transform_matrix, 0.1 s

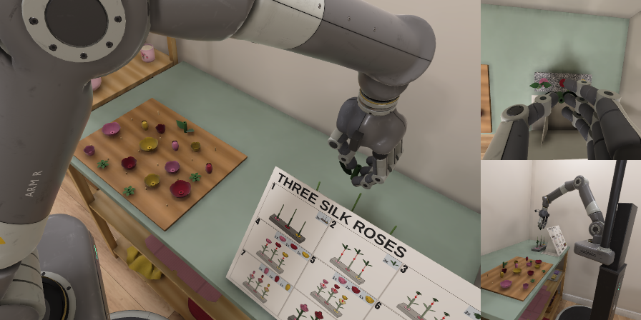R 691 27 262, 19 3 -98, 44 -90 5, 9, tips 0 -17 175, 30 14 178, 0 15 178, -30 13 177. Camera 268 -271 764, 31 60 -74, 91 -42 3
matrix: 0.879 0.436 0.192 0.691 0.438 -0.899 0.034 0.027 0.187 0.054 -0.981 0.262; gripper: 0.009; thumb: 0.000 -0.017 0.175; index: 0.030 0.014 0.178; middle: 0.000 0.015 0.178; ring: -0.030 0.013 0.177

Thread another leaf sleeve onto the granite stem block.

matrix: 0.880 0.435 0.194 0.711 0.437 -0.899 0.033 -0.019 0.188 0.056 -0.981 0.264; gripper: 0.000; thumb: 0.000 -0.015 0.175; middle: 0.000 0.013 0.177
